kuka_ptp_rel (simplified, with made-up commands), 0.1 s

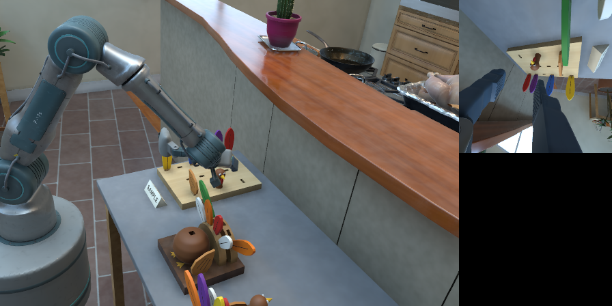R joints 63 23 113 63 58 -128, 429 -369 211, 71 26 -65, -38 92 -5, 54. Torso joints 49. Base. Camera -542 -868 912, 78 36 -52, 47 -88 9

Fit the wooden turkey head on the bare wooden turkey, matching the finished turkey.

PTP_REL {A1 -2.54, A2 2.06, A3 -1.93, A4 -1.05, A5 0.11, A6 0.18}
